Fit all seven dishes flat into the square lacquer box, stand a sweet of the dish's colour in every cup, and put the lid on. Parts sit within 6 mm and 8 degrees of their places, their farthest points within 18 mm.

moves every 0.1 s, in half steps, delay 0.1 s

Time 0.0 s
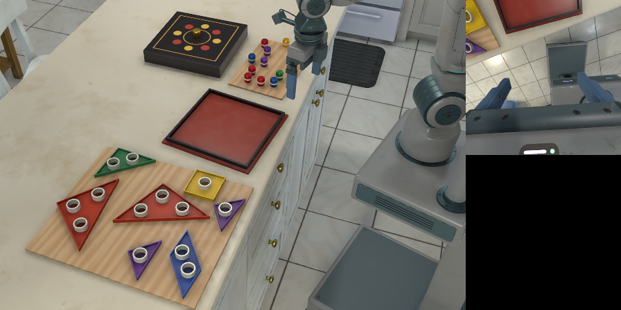C544 R544713529501600500558499582110e630636537

hold
B499500503
B498500510
B496500522
B494500534
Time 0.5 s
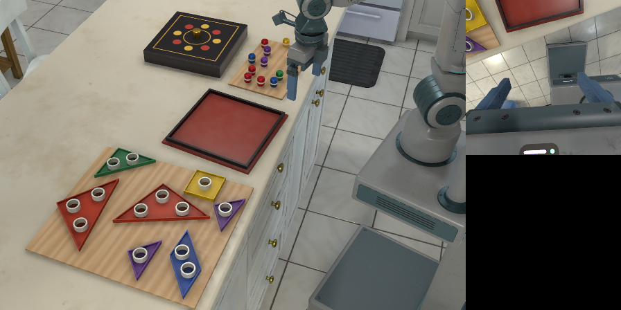C544 R544713526501600500555499583110e630636536

R501500498 B492500544
B490500552
R501500498 B489499559
B488499566
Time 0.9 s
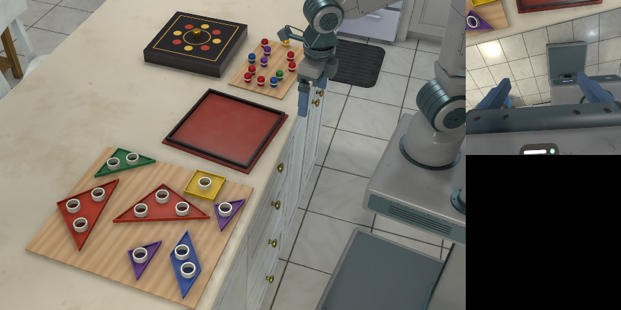C544 R549713511501600500545499589110e632636533

B486499572
B485499576
B485499579
B485499581
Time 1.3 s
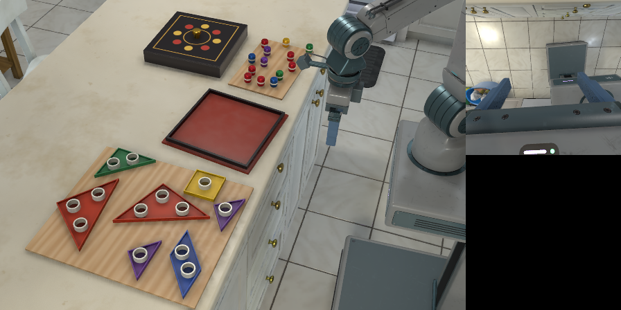C544 R560713487501600501524499597110e637636527

R500500500 B485499581
B485499580
B485499577
B486499573
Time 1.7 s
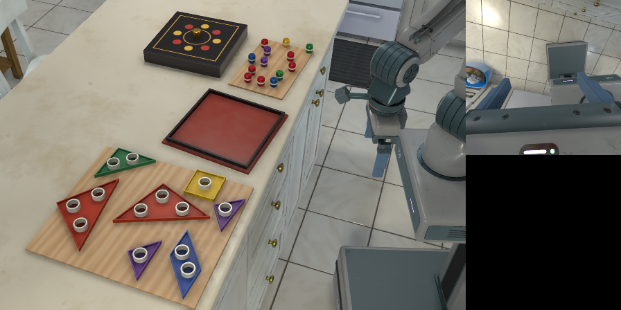C544 R578713464500600501501499600110e643636521

B487499567
B489499559
B490499551
R497500501 B492499542
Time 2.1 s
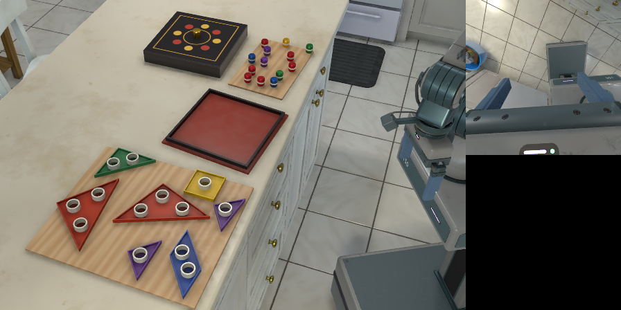C544 R599713448500600501479499598110e651636517

B494499533
B496499522
B498499511
R498500503 B502499499
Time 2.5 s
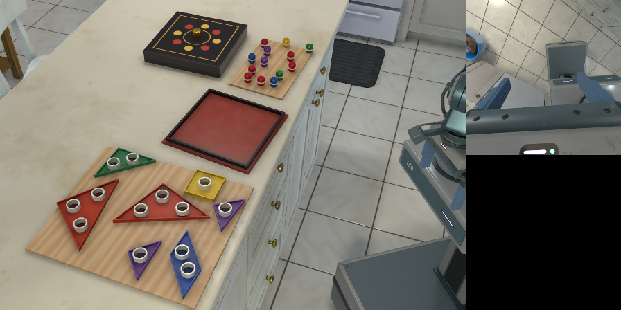C544 R606713444500600501472499596110e653636516

B511499486
R497500501 B523499471
R494500499 B535498458
B545498448
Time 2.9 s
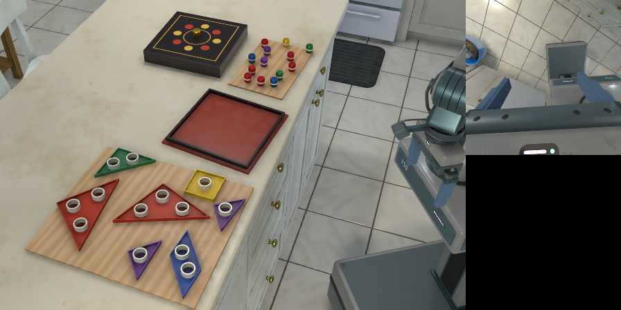C544 R591713448500600501480499598110e644636516

R496500502 B553497439
B558496432
B560496428
B560496429
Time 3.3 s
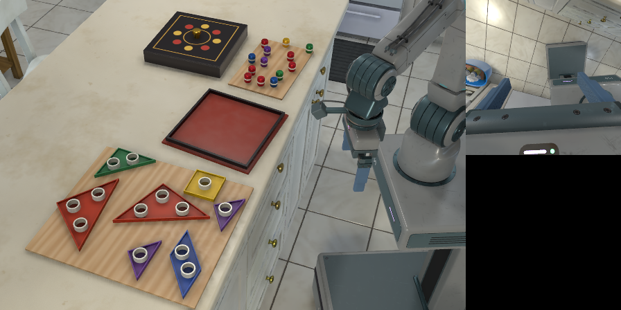C544 R558713459500600501498499600110e626636516

B558496433
B552497437
B544497448
B534498459
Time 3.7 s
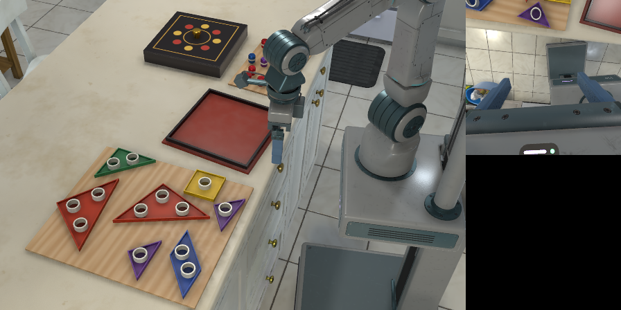C544 R523713479501600501518499598110e600636521

B523499473
R504500498 B511499488
hold
hold
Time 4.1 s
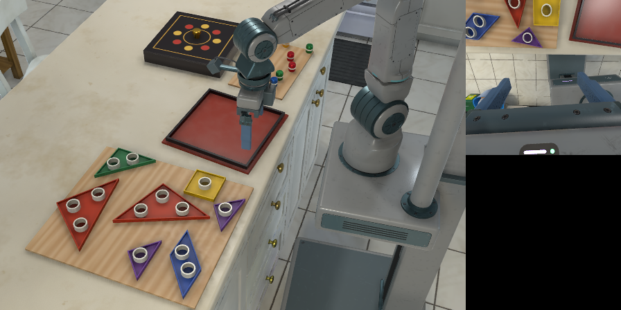C544 R512713487501600501524499597110e590636525

hold
hold
hold
hold
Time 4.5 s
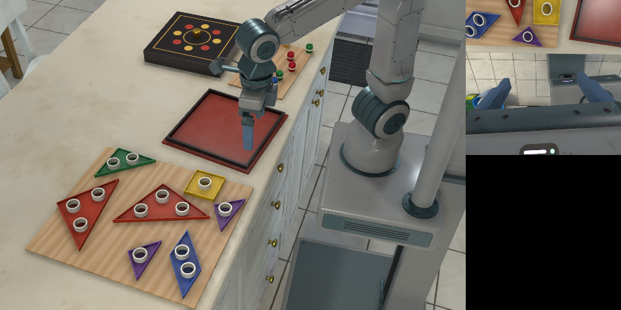C544 R513713487501600501524499597110e590636525

hold
hold
hold
R495504501500500500460 B500500500
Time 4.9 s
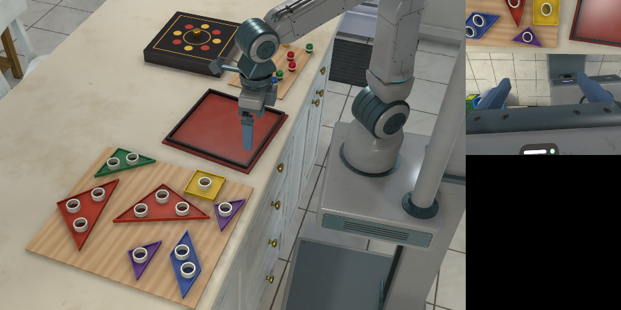C544 R513713487501600501525499597110e590636525

R484512500500500500460
R460530502500502500460
R436548503500504500477
R415566504500504500500
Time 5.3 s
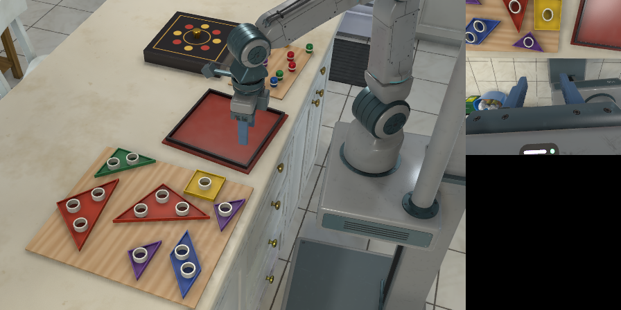C544 R507718487501600501525499597047e586636524

R404574502499504502500
R399576504499504502500
R399576504499504502500
R399578504499504502500
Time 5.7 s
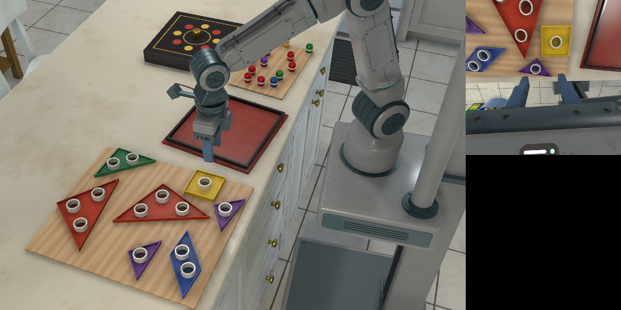C544 R484736488501600500529499596047e561643515

R399576504499506502500
R400574505
R407574504499504502500
R427570502
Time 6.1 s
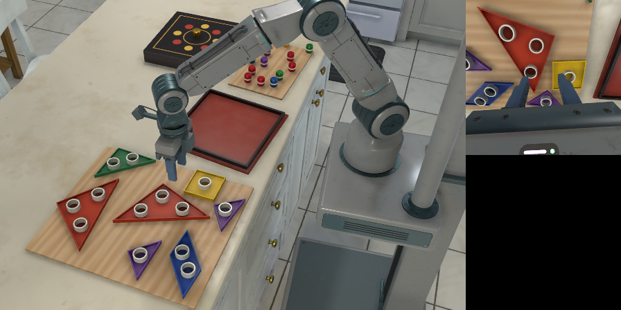C544 R465750489501600500531500595047e544651511

R449562501499502502500
R472544500
R491526499
hold
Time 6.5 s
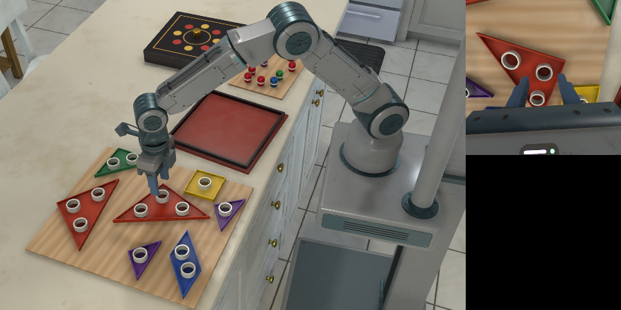C544 R456763489501600500533500594047e531662509

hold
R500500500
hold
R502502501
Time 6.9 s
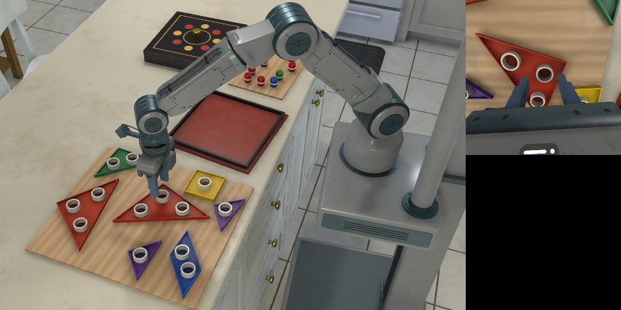C544 R456763489500600499533500594047e531662509

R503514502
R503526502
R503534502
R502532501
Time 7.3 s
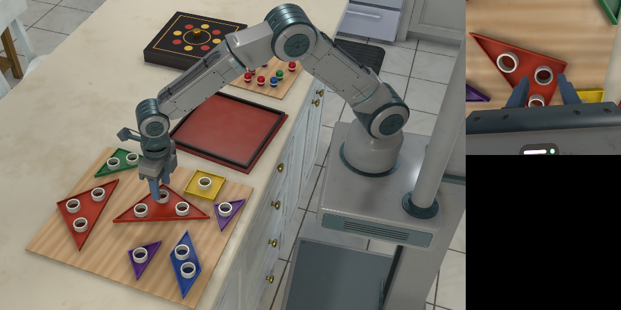C544 R456767489500600499533500594047e531663508

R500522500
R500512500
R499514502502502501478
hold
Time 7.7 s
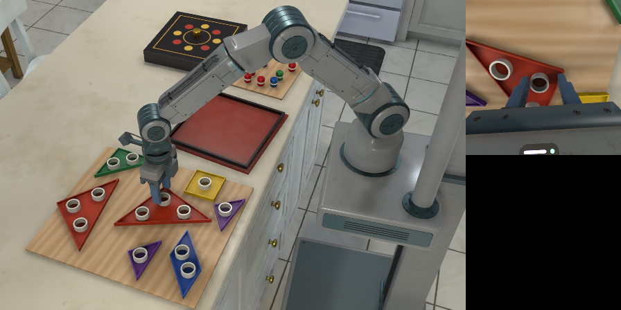C544 R456770489500600499533501594047e529664508

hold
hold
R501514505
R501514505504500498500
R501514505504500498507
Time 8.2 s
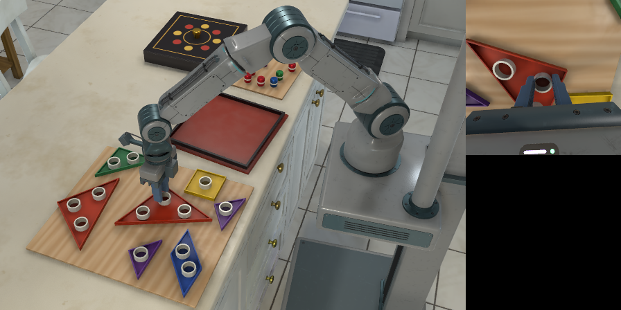C544 R456770488499600499533501594028e529664508

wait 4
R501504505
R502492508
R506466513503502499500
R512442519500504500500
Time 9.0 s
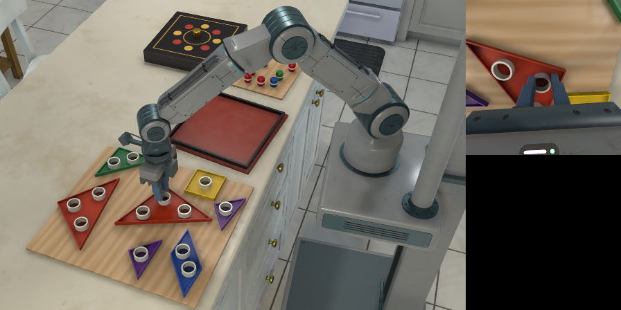C544 R456768490500600500534500594025e531662508

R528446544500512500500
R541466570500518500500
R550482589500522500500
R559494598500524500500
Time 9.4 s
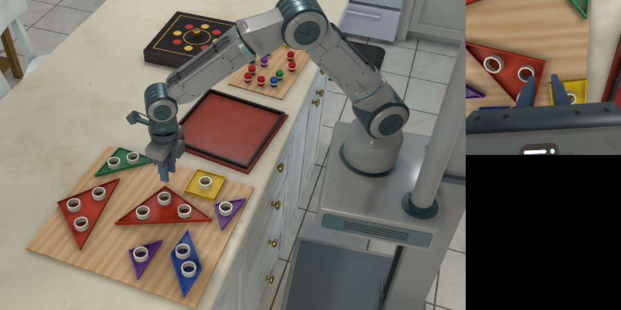C544 R462759498500600500541500591025e538656513

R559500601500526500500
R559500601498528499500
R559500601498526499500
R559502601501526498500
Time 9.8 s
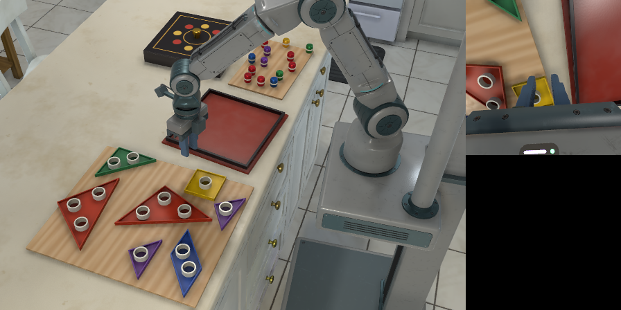C544 R476758522499600499560501580025e549647523

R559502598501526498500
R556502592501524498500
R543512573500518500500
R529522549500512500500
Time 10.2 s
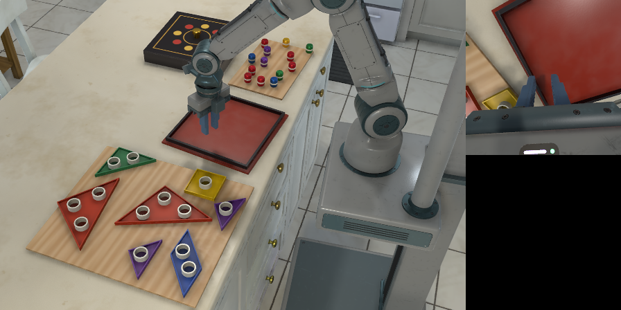C544 R488759543500600499573500568025e555644529

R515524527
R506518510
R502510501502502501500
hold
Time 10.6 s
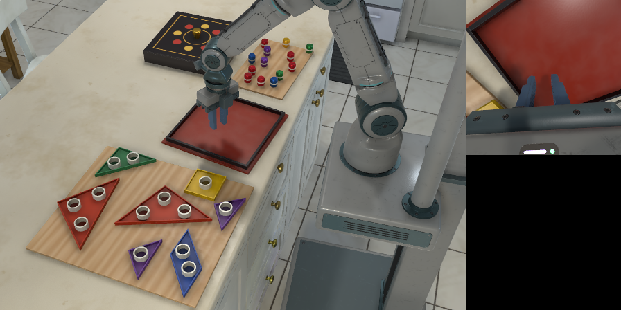C544 R491763548500600499576501565025e554644530

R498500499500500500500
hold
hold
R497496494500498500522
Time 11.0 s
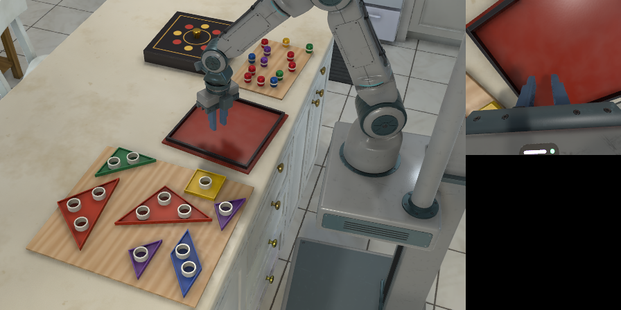C544 R491763548500600500576501565025e554645530

R492492482500496500500
R478490458500490500500
R463494432500482500500
R450498411500476500500
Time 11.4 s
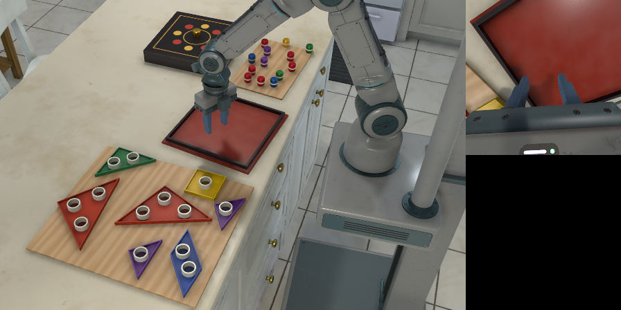C544 R487762542500600500572501569047e553645527

R445500399501474498500
R444498394500474500500
R442498393500472500500
R442500393500472500500
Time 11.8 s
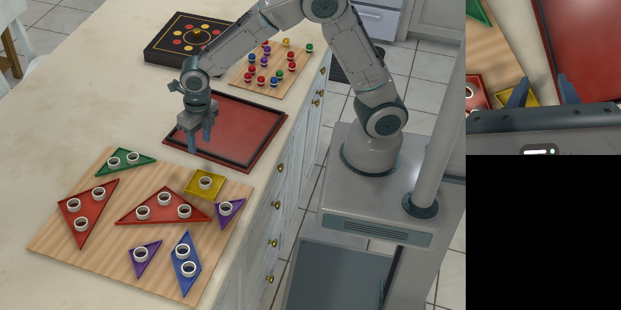C544 R477762523500600500560500580047e547648522

R442500393499472502500
R443500395499474502500
R447502403500476500500
R459516423500480500500
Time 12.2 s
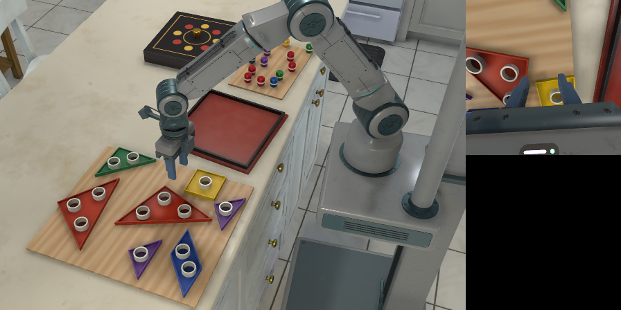C544 R463762497500600500540500592047e536657511

R471526446499486502500
R484524475
R495518493499498502500
hold
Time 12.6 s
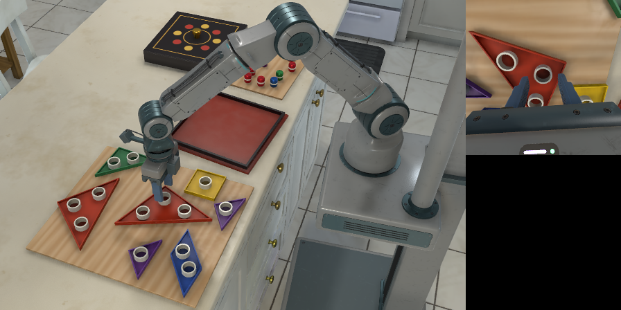C544 R458766487500600500532500595047e532662508

R500502500
hold
hold
R501510503
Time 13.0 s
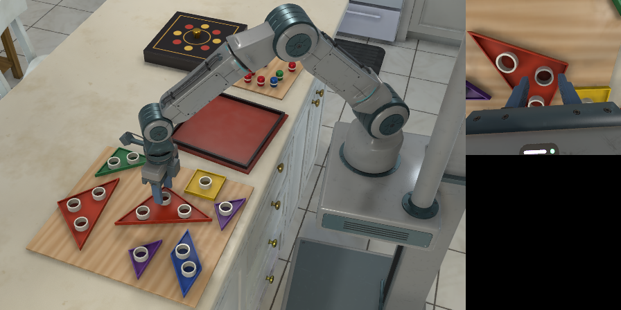C544 R458767487500600500532500595047e531662508

R501520503
R502522501
R500516500
hold
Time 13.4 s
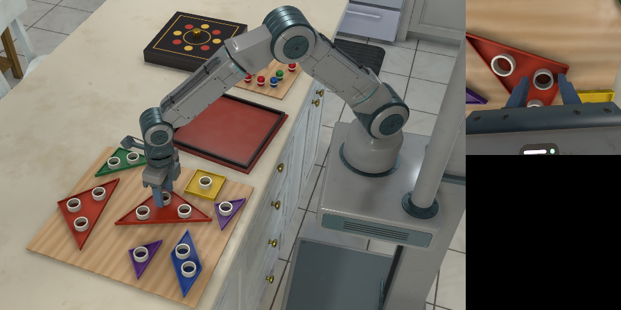C544 R458771487500600500532500595047e530663508

hold
R500500500500500500478
hold
hold
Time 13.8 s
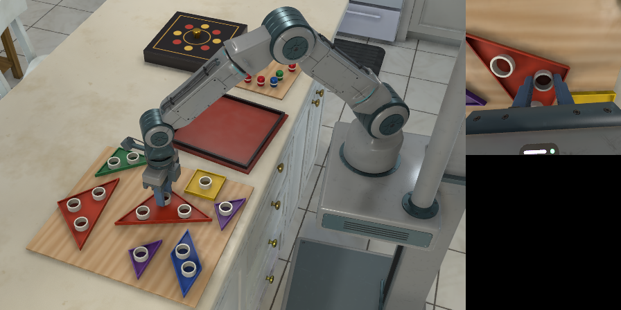C544 R458771487500600500532500595033e530664507

hold
hold
R500500500500500500490
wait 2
R500492500
R501478503
R504458509500502500500
R511444520500504500500
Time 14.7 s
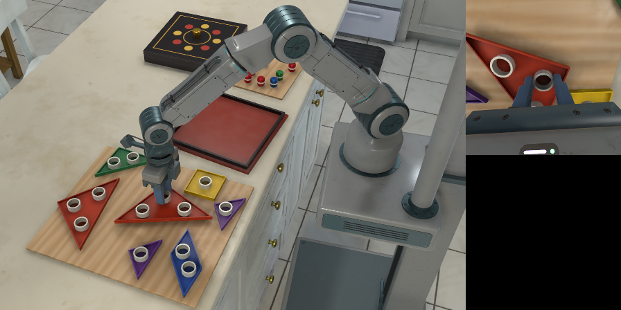C544 R458767488500600500532500595033e532662508

R526452547498512499500
R540472574498518499500
R550488593500522500500
R556496599500524500500
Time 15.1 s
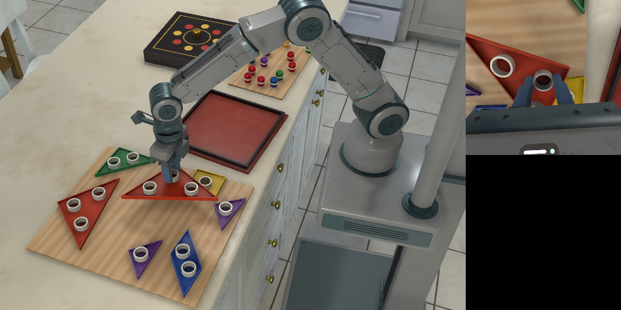C544 R466760502499600500543501590033e540653515

R558500603501526498500
R558500607501526498500
R556500606500526500500
R557500605500526500500
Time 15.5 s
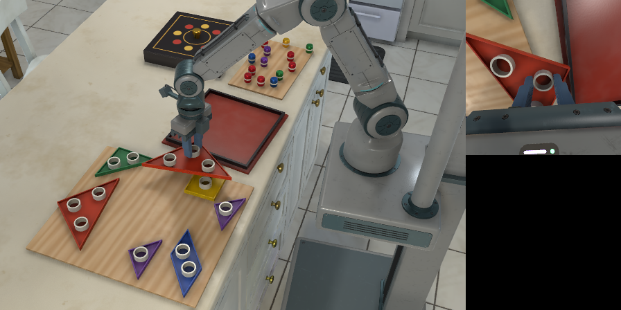C544 R476760522500600500558500582033e547649521

R557500602500526500500
R552502594500524500500
R542512575501520498500
R528520551501514498500
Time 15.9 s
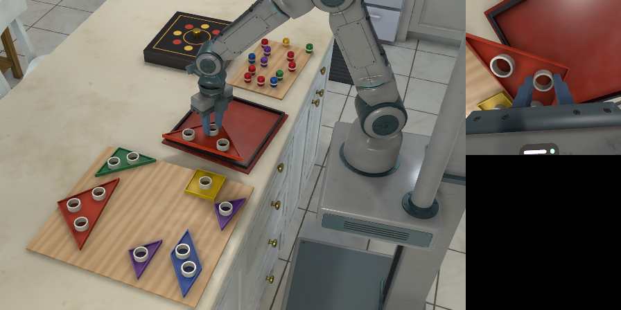C544 R489761544500600500573500568033e555644529

R515522527
R504518509500502500500
hold
R500502500
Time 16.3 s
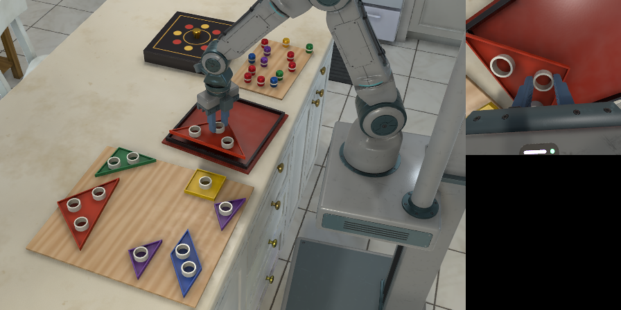C544 R491765548500600500575500566033e553645530

hold
hold
R500504500499500502500
R500508500
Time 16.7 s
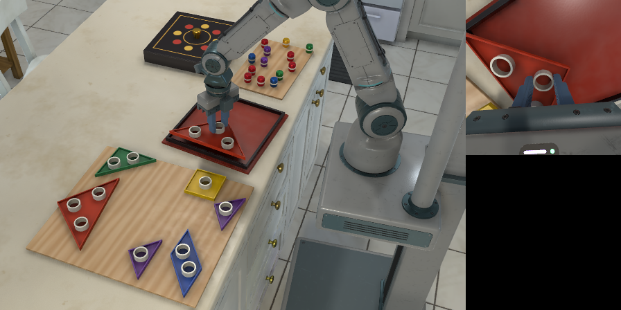C544 R491765548500600500575500566033e553645530

R500512500
R500514500
R500514500
R500512500e490506494
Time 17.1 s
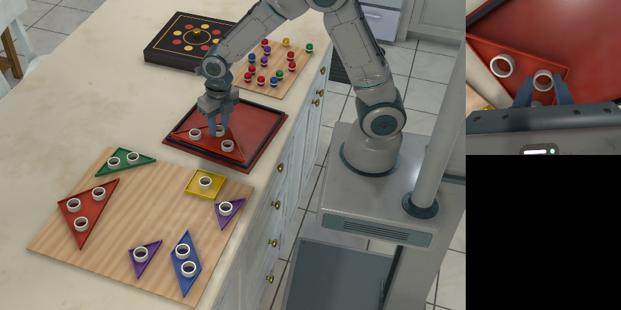C544 R491768548500600500575500566033e551646531

R500512500
R499510497
R498506499
R498504499
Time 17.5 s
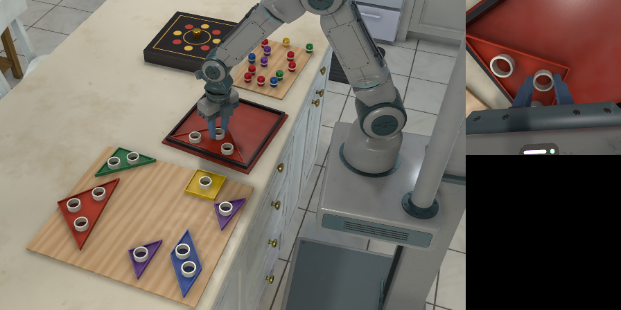C544 R491771548500600500575500566033e549647530

hold
hold
hold
R500500500499500502510
R500500500500500500509
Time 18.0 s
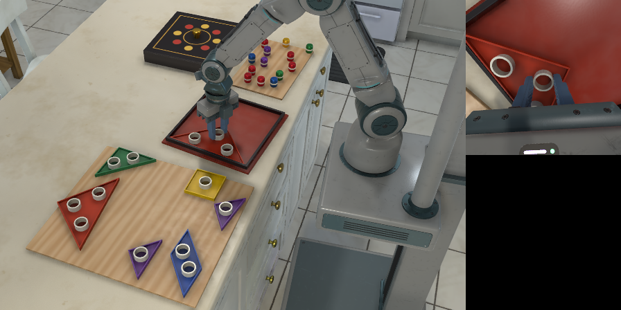C544 R491771548499600500575501566034e549647530

hold
hold
R500494500
R500486500
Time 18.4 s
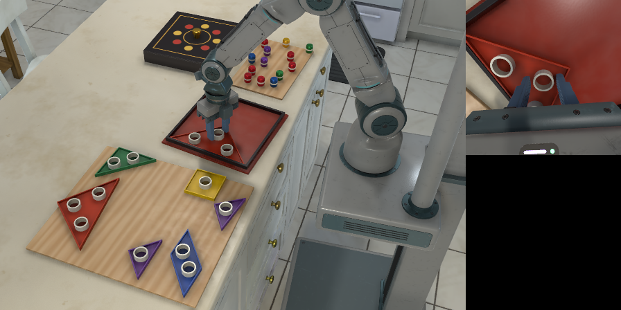C544 R491771548500600500575500566042e549647530

R489470491499496502505
R474454478499490502500
R449454461502484501500
R425470443503476502500
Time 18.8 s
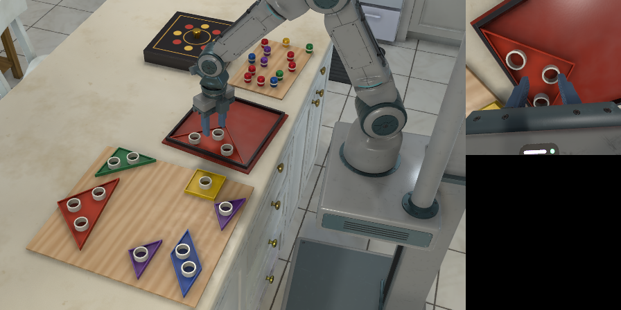C544 R485762543498600500570501571047e551646528

R406488430503472502500
R401498424503470502500
R398500425502468504500
R397500422501468505500
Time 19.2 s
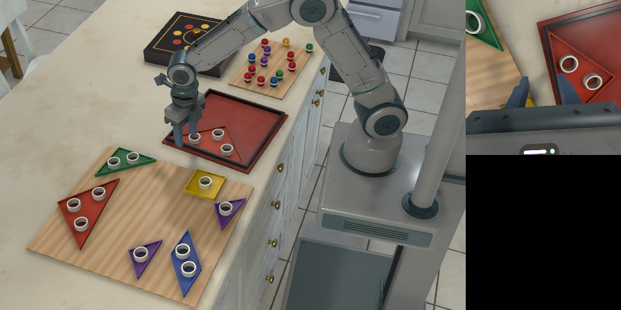C544 R464761527497600502553500585047e540653522

R397498422501468505500
R397498422502468504500
R397500422502468504500
R396500424501468505500
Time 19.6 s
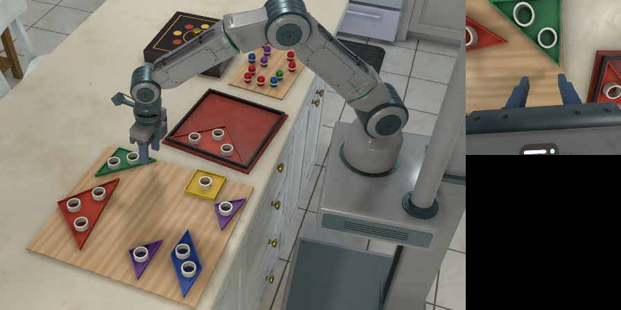C544 R442761510494600502531500595047e526666516

R398500425500468504500
R401500427500470504500
R415508435500474504500
R436518451500480504500
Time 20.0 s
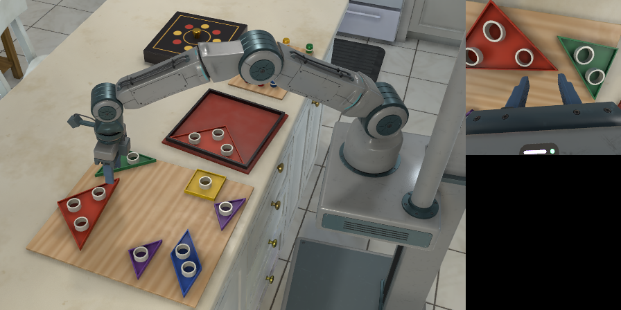C544 R421762495492600501510500600047e512686511

R460524473500488504500
R481520489
R495512497
hold
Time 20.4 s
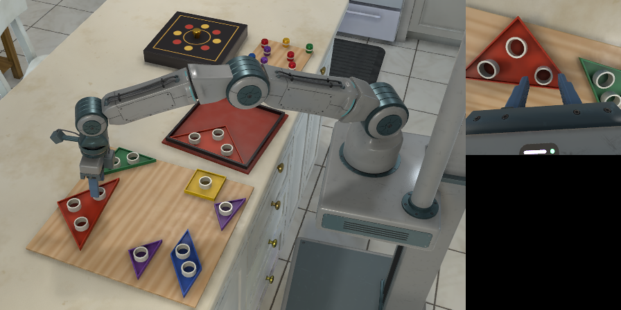C544 R416766491490599500504500600047e508696509

hold
hold
hold
R499512502
R499522502
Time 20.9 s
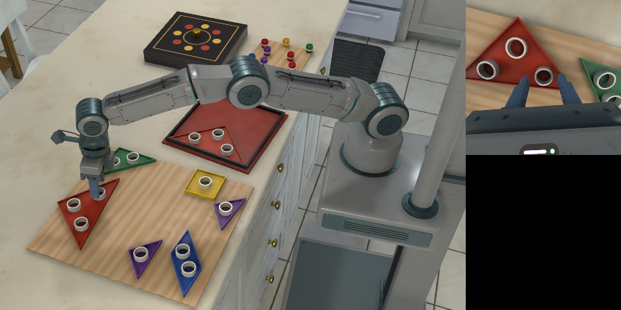C544 R416767491490599500504500600047e508696509

R499524502
R500516500
R500510500
hold
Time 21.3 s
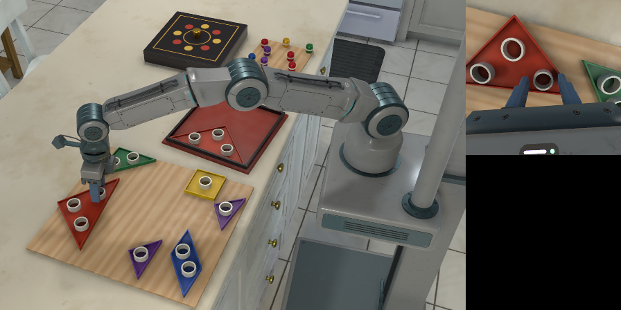C544 R416771491490599500504500600047e507697509

hold
R500498500500500500478
hold
hold
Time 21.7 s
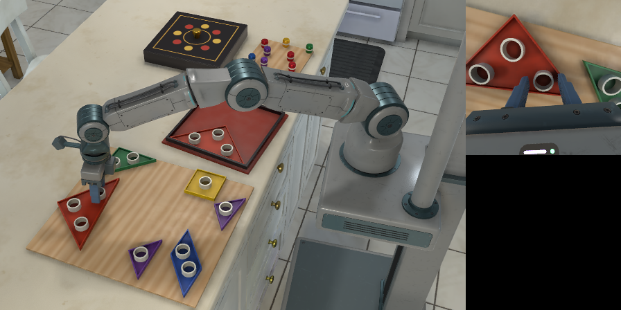C544 R416771491490599500504500600047e507697509

hold
hold
hold
hold
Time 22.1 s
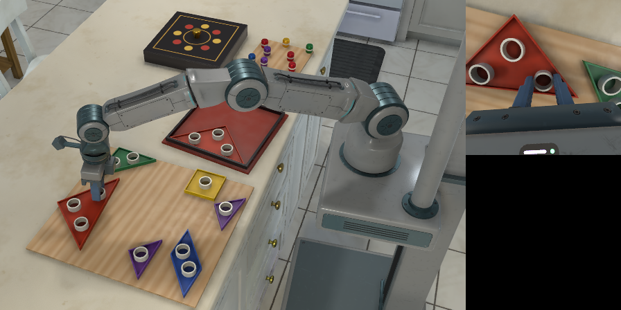C544 R416771491490599500504500600033e507697509

hold
hold
R502500501500500500490
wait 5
R500492500
R502480501
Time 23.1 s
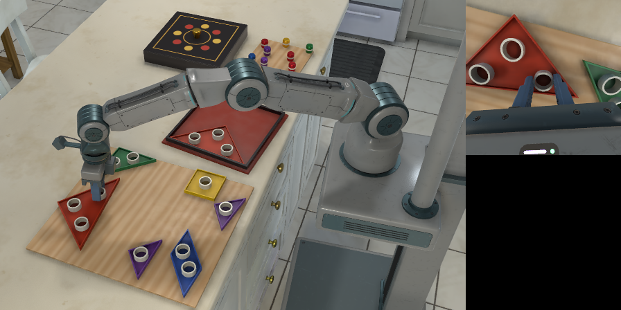C544 R416771491490599500504500600032e507697509

R509456505
R520442514
R547450531499502502500
R573470546500504500500
